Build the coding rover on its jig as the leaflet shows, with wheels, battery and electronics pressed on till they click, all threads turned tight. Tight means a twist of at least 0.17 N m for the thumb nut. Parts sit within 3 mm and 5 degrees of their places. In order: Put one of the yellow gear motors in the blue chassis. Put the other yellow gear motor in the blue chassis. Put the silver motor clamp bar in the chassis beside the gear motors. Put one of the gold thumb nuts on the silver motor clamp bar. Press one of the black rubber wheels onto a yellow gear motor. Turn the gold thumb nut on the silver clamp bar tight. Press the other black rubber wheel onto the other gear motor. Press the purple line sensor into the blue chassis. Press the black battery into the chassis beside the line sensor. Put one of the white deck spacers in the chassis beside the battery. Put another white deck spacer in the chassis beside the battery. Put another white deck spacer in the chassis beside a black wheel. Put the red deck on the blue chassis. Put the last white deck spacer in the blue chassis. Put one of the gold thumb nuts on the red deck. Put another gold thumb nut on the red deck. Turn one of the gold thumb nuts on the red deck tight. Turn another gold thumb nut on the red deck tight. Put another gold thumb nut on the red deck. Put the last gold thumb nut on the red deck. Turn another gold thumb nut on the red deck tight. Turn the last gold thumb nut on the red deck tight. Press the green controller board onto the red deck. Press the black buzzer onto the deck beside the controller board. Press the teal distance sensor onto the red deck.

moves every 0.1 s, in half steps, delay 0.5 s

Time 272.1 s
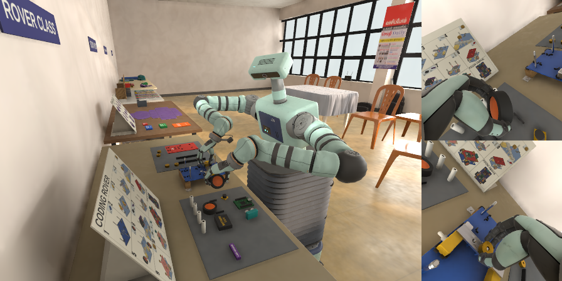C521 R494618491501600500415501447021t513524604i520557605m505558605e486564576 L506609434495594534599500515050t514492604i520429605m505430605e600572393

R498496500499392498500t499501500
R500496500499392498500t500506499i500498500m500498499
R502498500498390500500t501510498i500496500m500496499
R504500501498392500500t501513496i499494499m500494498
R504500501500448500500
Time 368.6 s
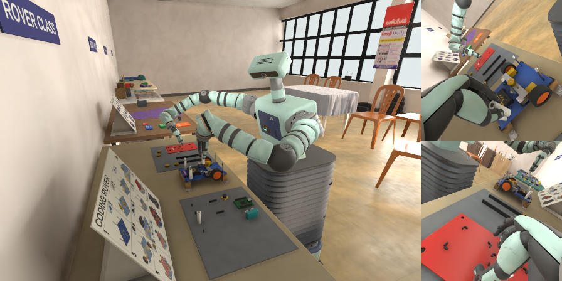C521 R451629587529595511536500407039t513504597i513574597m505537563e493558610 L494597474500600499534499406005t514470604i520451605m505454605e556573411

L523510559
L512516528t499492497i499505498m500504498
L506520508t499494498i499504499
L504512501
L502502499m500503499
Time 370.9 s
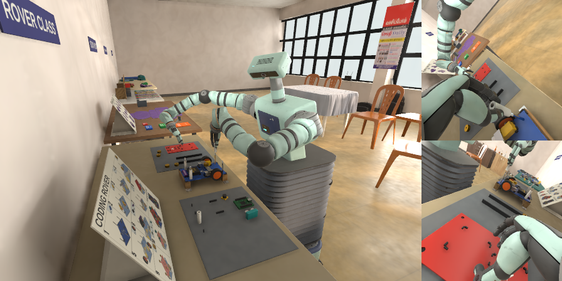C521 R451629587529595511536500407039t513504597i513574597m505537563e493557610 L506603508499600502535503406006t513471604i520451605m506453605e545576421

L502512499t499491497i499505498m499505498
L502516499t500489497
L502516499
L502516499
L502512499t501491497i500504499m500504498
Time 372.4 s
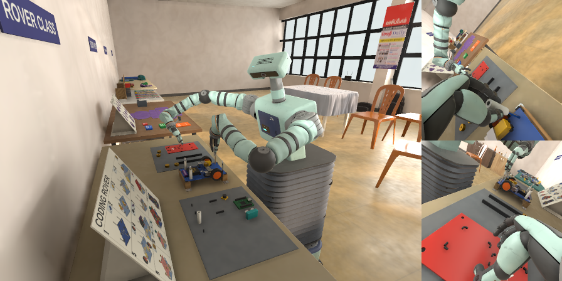C521 R451629587529595511536500407039t513504597i513574597m505537563e493557610 L505609508499600503535503406005t512470604i521451605m505454605e546581422

L504498499
L506498499
L506498501
hold
L501498502
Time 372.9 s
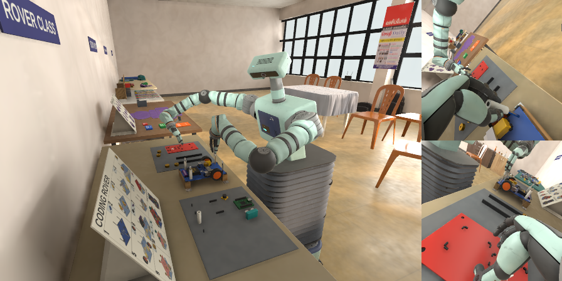C521 R451629587529595511536500407039t513504597i513574597m505537563e493558610 L505610508499600503535503406005t513470604i521451605m505454605e546581422

L501498502
L500498502
hold
L500498500
L500498498
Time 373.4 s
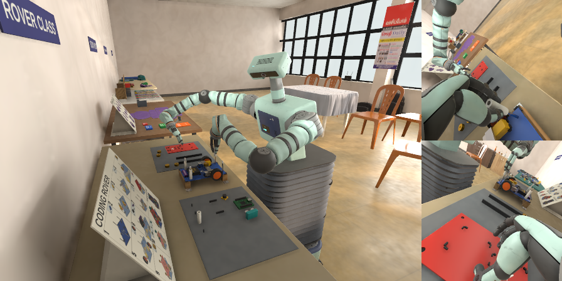C521 R451629587529595511536500407039t513504597i513574597m505537563e493557610 L505610508499600503535503406005t513470604i521451605m505454605e546581422

L503498497
Lt501493498i499504499m500502500
L505498497
hold
L502498499
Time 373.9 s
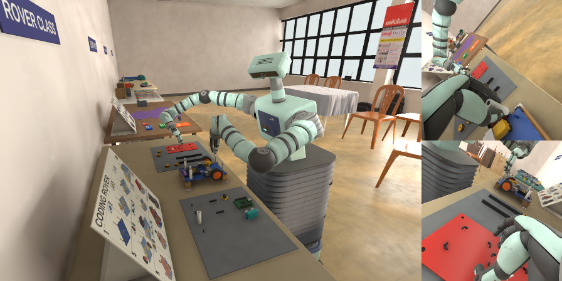C521 R451629587529595511536500407039t513504597i513574597m505537563e493557610 L505610509499600503535503406005t513470604i521451605m505454605e546582422

hold
hold
R505502495 L502506499t501492497i498506498m500504498
R506510491 L502516499t502485494i498509496m500507496
R506518493500502502500 L504528499t502482493i498510496m500509496
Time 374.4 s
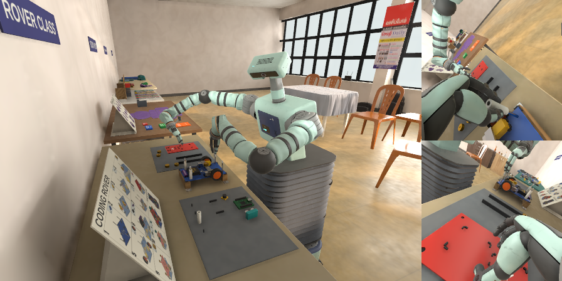C521 R451629587529595511536500407039t513504597i513574597m505537563e493557610 L505610508499600503535503406005t513470604i521451605m505453606e546582422

R505524497 L504536499t502482493i498511496m500509496
R504522499 L502532500t502482493
R504514499 L502520500t502486495i498508497m500507497
R502506499 Lt500495499i499502499m500502499
R504504499t500503497i500497497 Lt499500500i500499500m500499500
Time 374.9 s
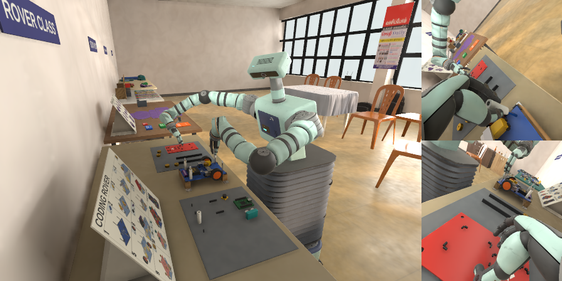C521 R451631586529595511535500406039t513504597i513574597m505537563e493559610 L505613508499600503535503406004t513470604i520451605m505454605e547585422

Rt499505494i500495494 L502496499t500501500i500499500m500498500
Rt499505495 L500494498t500501500i500498500m500498500
Rt499503501i500497501 L500482498t500502500i500498500m499497500
Rt499503503i500495503m500500498 L502468499t500506500i500494500m500492500
Rt500507499i501492498m500500497 L504448499t499512500i499488500m500486500
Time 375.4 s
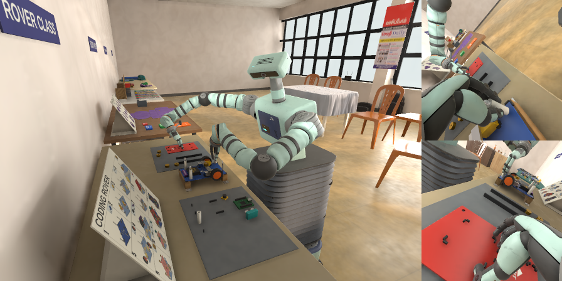C521 R451636586529595511535500406039t514504596i513574597m505537563e492561609 L505620508499600503535503406005t513471604i521451605m506454606e548588422

Rt500508497i501492496 L501434494t500502500i499498500m500497500
Rt500509497i501491496m500500497 L497440470t500504500i499496500m500495500
L492456440t500502500i499498500m500497500e524482471
R502494499t499509498i501488497 L488476406
R502492499 L484492381498500500500i500498500
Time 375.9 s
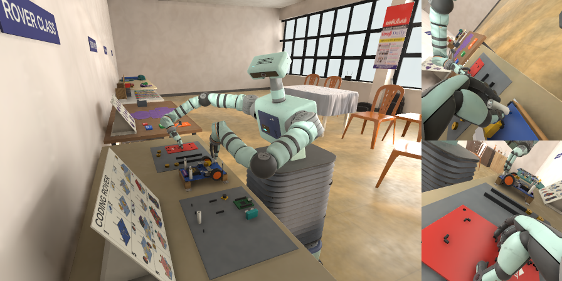C521 R452636586529595510535500406035t514507594i513571594m505537562e492562609 L505615508499600503535503406015t513475605i521446605m505448606e547583422

Rt499510498i502487497m501500498 L482498372
R504492499 L482498370t500501500
Rt499512498i502485497 L483496368498502500500
R504494499 L481498368
Rt500513497i502484496m500500499 L480500370496500499500
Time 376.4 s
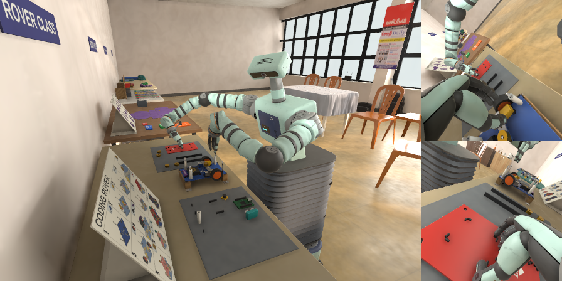C521 R451636586529595510535500406034t514508592i512572592m505537558e492562609 L502604492499600503535503406029t513481605i520439605m505440606e555578412

R502494499 L480504370
R502490499t500515497i502483496 L481520368
R504484501 L482538370
R504474501t500516496i503482495m500500499 L483556374496500499500
R504466499t500517496i503481495 L485568385
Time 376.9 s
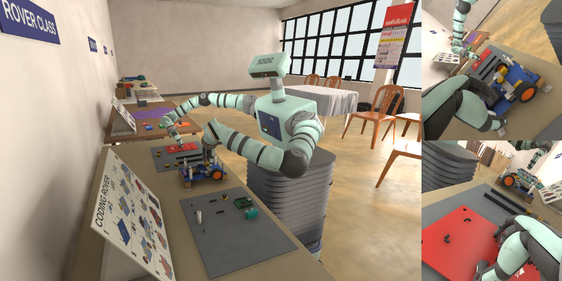C521 R451636586529595510535500406034t514508593i513572592m506537556e492561610 L496603456499600502534502406030t513482605i520439605m505439606e568576403

R504462499 L490558415
R504464501t500518495i502480493m500501499 L494536447
R504472501 L498516475
R504482501t500519495i502478493m500501499
R504490501
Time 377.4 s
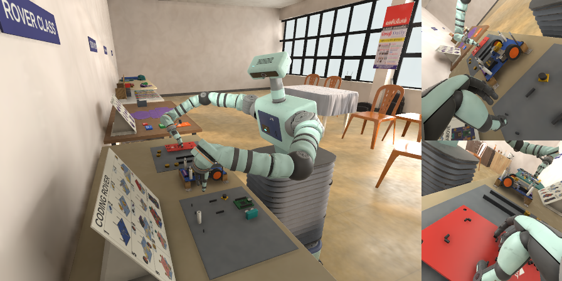C521 R451632586528595510535500406034t514508593i513572592m506537555e493558611 L490613420500600501534501406030t513482605i520439605m505439606e567579404

hold
R502496499
hold
hold
hold
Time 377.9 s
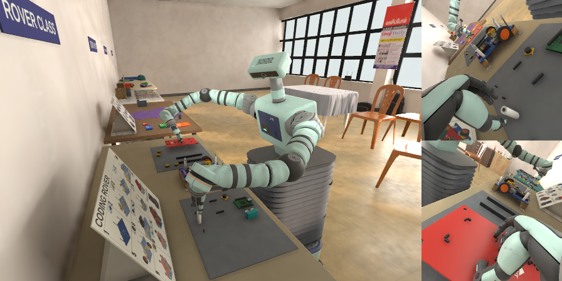C521 R452625586528595510535500406034t514508593i512572592m506538554e494555612 L489621410500600500534500406030t513482605i520439605m505439606e564580406

L503498503
hold
hold
L505502503
L507512504
L506522501
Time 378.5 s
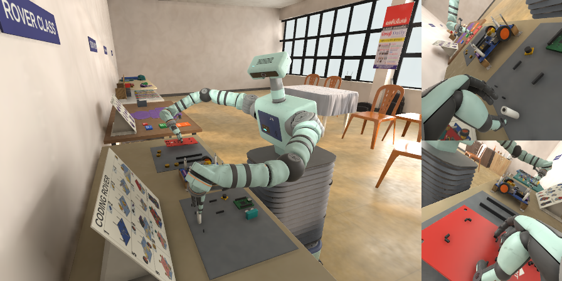C521 R451625586529595510535500406035t514508593i512572592m506538554e494555612 L489621410500600500534500406030t513482605i520439605m505439606e564580406

L504528501500500502500
L504524501
L504516501t500497500i500503500m500504500
Rt500520494m500500499 Lt500495500i500505500m500506500
L502498500t500495500
Lt500495500i500505500m500506500
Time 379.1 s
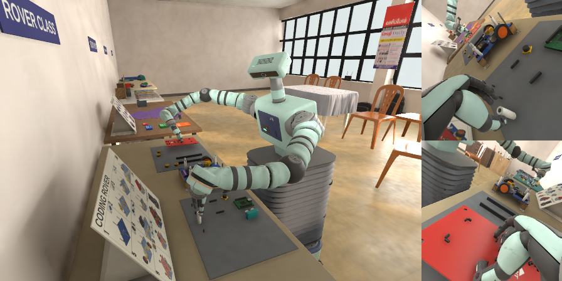C521 R451625586529595510535500406035t514508593i512572592m506538554e494555612 L489625410500600500534500406030t513482605i520439605m505439606e565583406

Lt500496500i500505500m500506500
Lt500496500i500505500m500506500
Lt500495500i500505500m500506499
Lt500495500i500505500m500506499
Lt500497500i500505500m500504500
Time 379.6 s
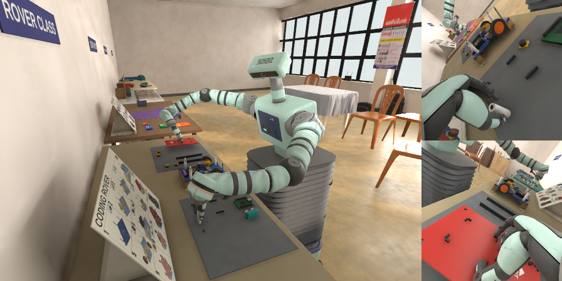C521 R451625586529595510535500406034t514508593i512572592m506538553e494555612 L489628410500600500534500406021t513478605i520444605m505445606e565584407

Lt500501500i500506500m500501500
Lm500500499
Lt500492498i499502499m500504498
Lt501486496i499502498m500505497
Rt499520494
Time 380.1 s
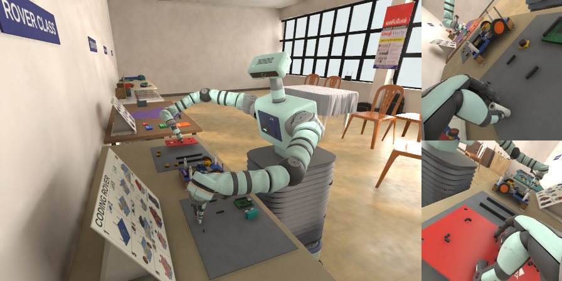C521 R451625586529595510535500406034t514508593i512572592m506538553e494555612 L489628410500600500534500406009t513473605i520451606m506452606e565584407

Lt500489497m499505498
L504484501t500491497i499504498m499506498
L503468503
L507446514
L513426532
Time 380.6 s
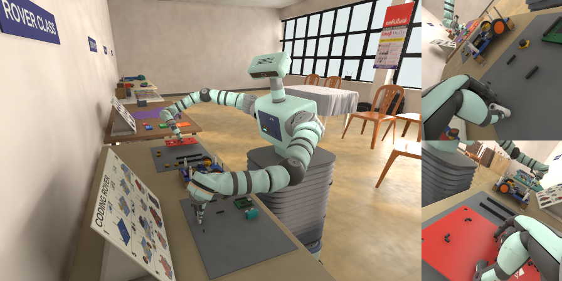C521 R451625586529595510535500406034t514508593i512572592m506538553e494555612 L489628410500600500534500406006t513471605i520453605m506453605e565584407

L522414563t500490497i499505499
L531412594t500489497m500507497
L538416614t500487496i498506498
L542426623
L541448625502500499500
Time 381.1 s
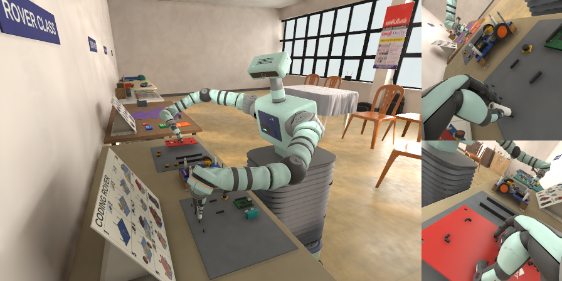C521 R451625586529595510535500406034t514508594i512572592m506538553e494555612 L490620412500600499534500406005t514471604i520453605m505453606e567580404

L541470627
Rt498520493i504478494 L541486627502500499500
L541494625
L542496623
L539498619
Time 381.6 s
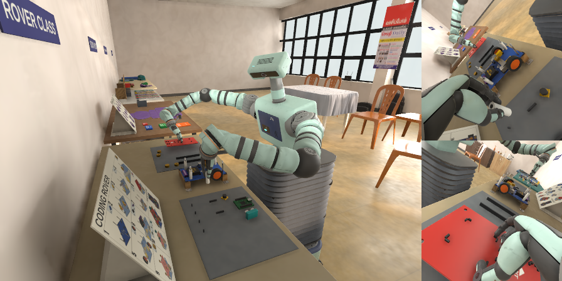C521 R451625586529595510535500406034t514508594i512572592m506538553e494555612 L499598441499600498534499406005t514471605i520453605m506453606e573572401

L529504592
L520510561
L511516530t499490497i499505499
L506520510t499492497i500504499m499506497
Rt501518494 L504512501
